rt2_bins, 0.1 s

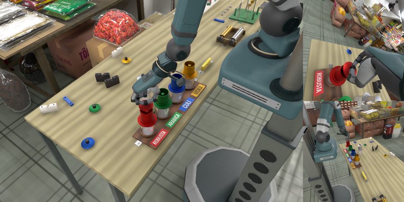R 317 353 168, 2 3 -100, 62 79 3, 3, tips 18 33 106, 18 58 108, 7 45 64. Base. Camera -108 754 775, 49 -50 -71, -75 -66 -5

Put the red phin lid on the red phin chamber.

0 128 128 126 128 128 128 255 128 128 128 128 128 128 128 128 128 128 128 128
